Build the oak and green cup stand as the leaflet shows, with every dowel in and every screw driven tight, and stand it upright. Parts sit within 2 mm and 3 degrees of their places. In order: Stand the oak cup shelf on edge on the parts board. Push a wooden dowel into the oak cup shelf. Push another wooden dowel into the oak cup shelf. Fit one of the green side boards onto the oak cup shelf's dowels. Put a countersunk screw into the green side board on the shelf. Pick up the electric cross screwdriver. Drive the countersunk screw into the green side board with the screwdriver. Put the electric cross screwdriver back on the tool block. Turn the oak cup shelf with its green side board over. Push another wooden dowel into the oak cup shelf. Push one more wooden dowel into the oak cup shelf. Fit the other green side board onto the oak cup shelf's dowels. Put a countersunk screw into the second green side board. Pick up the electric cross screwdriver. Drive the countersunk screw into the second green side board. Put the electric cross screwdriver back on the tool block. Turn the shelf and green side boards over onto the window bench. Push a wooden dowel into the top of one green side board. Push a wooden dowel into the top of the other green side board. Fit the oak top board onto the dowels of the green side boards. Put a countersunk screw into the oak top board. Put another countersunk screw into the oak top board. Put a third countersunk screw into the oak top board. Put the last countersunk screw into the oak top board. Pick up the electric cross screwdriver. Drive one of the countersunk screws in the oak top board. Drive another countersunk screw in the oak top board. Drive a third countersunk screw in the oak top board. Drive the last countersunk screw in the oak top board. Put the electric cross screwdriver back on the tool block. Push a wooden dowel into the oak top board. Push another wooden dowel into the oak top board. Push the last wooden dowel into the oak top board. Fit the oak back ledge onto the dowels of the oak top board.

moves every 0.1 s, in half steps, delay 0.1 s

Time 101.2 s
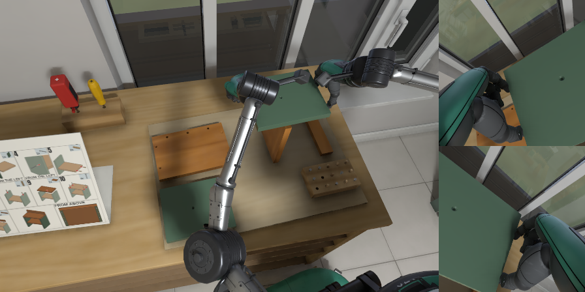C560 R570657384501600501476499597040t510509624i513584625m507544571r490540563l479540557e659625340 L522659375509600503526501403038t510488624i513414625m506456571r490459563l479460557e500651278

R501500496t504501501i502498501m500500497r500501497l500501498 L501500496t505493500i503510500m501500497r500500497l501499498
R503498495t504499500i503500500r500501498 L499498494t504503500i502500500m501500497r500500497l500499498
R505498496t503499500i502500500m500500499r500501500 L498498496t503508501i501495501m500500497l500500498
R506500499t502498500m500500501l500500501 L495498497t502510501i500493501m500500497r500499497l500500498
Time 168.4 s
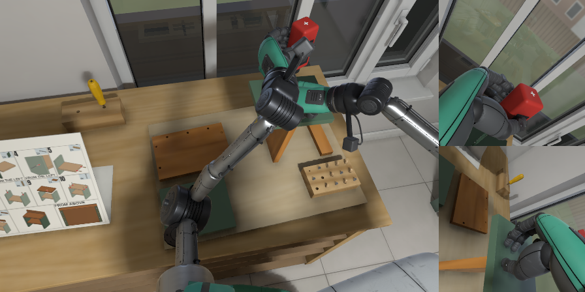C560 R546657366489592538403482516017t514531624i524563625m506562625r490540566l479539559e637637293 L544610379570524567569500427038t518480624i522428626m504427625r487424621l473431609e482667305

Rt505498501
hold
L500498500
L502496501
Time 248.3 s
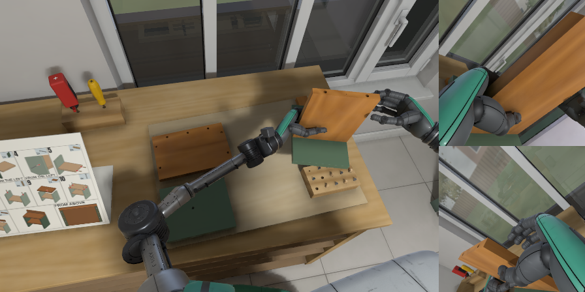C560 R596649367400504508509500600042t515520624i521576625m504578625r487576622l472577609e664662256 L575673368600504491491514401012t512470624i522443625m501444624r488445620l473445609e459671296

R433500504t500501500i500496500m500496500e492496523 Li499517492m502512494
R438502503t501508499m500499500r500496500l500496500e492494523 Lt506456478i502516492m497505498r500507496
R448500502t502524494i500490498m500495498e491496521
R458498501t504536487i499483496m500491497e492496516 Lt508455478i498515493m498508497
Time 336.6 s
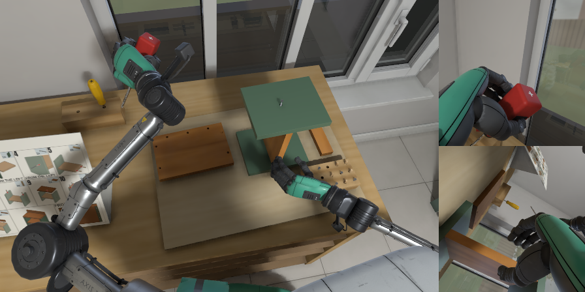C560 R548683344478519596403500477045t515517625i521577626m504576625r488577622l472579609e654673260 L461624386504556582584543467038t516482625i521429626m504429625r487429622l472432609e426641279

L598466485503518481500t499484497e530498541
L598466485504516479500e531498540
L600468487507514478500e538500544
L600468487505516477500e542500545
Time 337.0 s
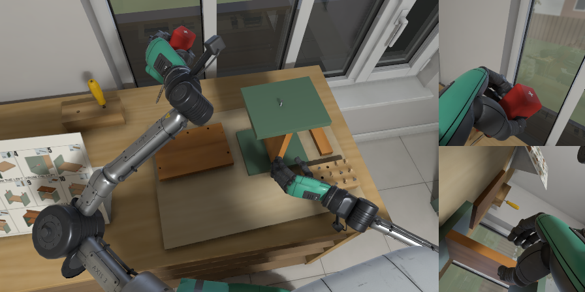C560 R548683344478519596403500477045t515517625i521577626m504576625r488577622l472579609e654674260 L482617383520554582584533457038t515482625i521429626m504429625r487429622l472432609e433642288

L599470488505516477500e545502544
L596466489505516477500e548498543
L597468487507516478500e554498542
L599470488506516480500e555498541
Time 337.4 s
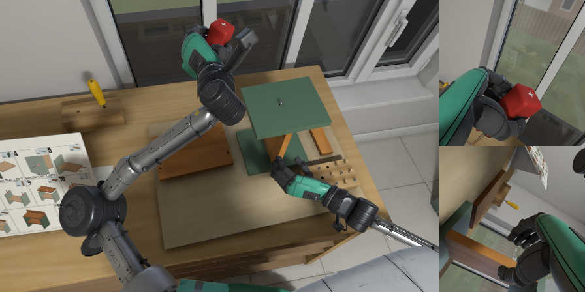C560 R548683344478519596403500477045t515517625i521577626m504576625r488577622l472579609e654673260 L503610381538545581583521449038t515482625i521430626m504429625r487429622l472432609e442642297

L600466487505514477500e554496538
L600470487505514477500e558496536
L597470487505516477500e558498531
L591474488506516480500e557500526
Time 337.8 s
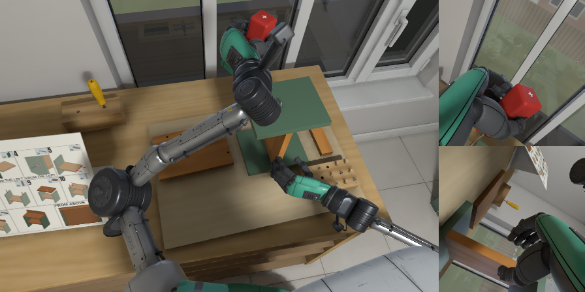C560 R548683344478519596403500477045t515517625i521577626m504576625r488577622l472579609e654674260 L525604378553535578580510441038t515482625i521430626m504429625r487429622l472432609e454641306

L579484489505512482500e551502521
L553506492503508488500
L524526496502504494500
L506520499
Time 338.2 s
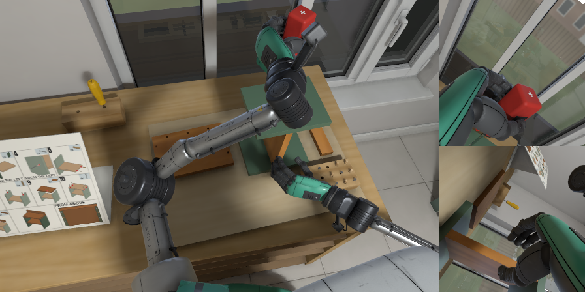C560 R548683344478519596403500477045t515517625i521577626m504576625r488577622l472579609e654674260 L541601376563525573575502434038t515482625i521430626m504429625r487429622l472432609e464642310

hold
hold
L499498497
hold
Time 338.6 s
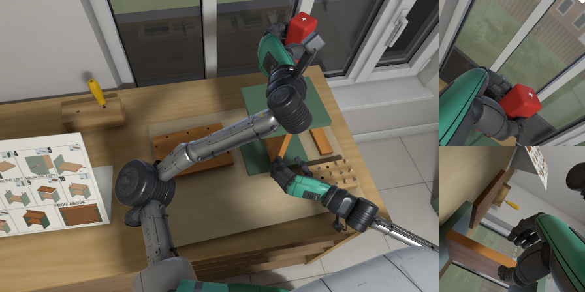C560 R548683344478519596403500477045t515517625i521577626m504576625r488577622l472579609e654674260 L542604376564524573575502434038t515482625i521430626m504429625r487429622l472432609e464644310

hold
hold
L499496497
hold
L499498497
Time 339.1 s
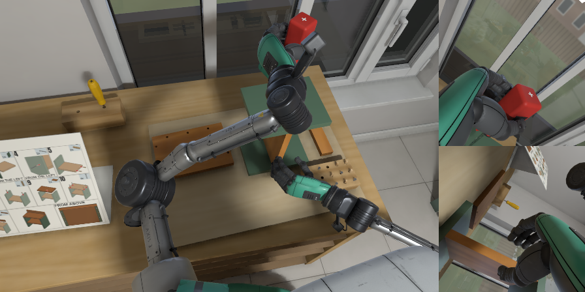C560 R548683344478519596403500477045t515517625i521577626m504576625r488577622l472579609e654674260 L542604376564524573575502434038t515482625i521430626m504429625r487429622l472432609e464644310

hold
hold
L500500493
L500504488
L502504487
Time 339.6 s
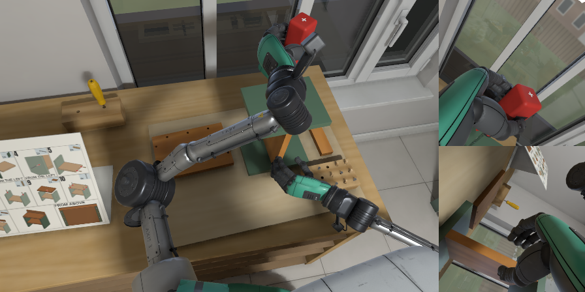C560 R548683344478519596403500477045t515517625i521577626m504576625r488577622l472579609e654674260 L542604376564524573575502434038t515482625i521430626m504429625r487429622l472432609e463644309

L500504488
L501502491
hold
hold
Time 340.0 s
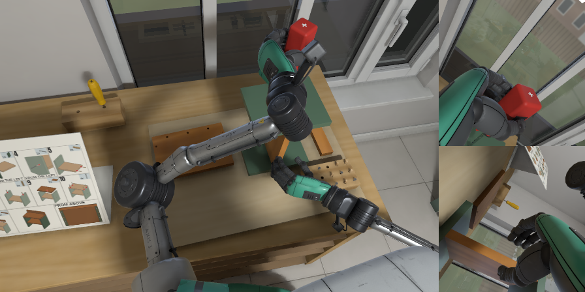C560 R548683344478519596403500477045t515517625i521577626m504576625r488577622l472579609e654674260 L542605373564524573575502434038t515482625i521430626m504429625r487429622l472432609e463645309

hold
Lt499484497i499508498m501503499r501503499l499501500
hold
L501498498
hold
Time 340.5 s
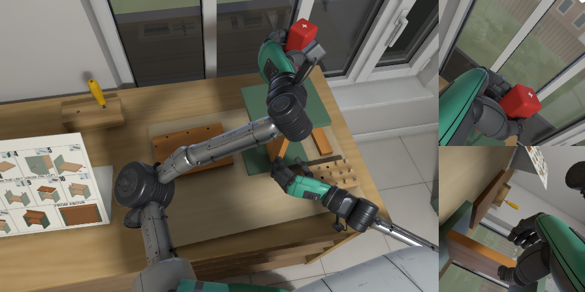C560 R548683344478519596403500477045t515517625i521577626m504576625r488577622l472579609e654674260 L542605373564524573575502434038t514482624i520430625m504429625r488429621l471432610e463645309

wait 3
L501502496t500484497r501502499l501502499
L501506496
L501510498
L501510498
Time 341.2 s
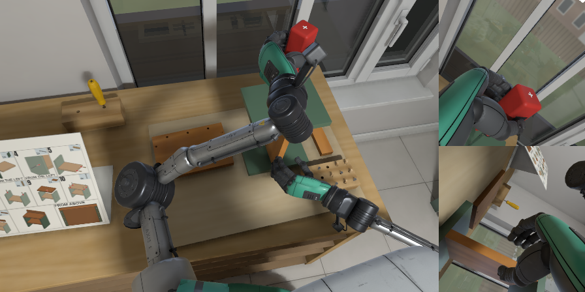C560 R548683344478519596403500477045t515517625i521577626m504576625r488577622l472579609e654674260 L543606373564524573575502434038t514482624i520430625m505429625r488428621l472432609e463645309

L501510498
L499506497
hold
Lr500501500l500501500
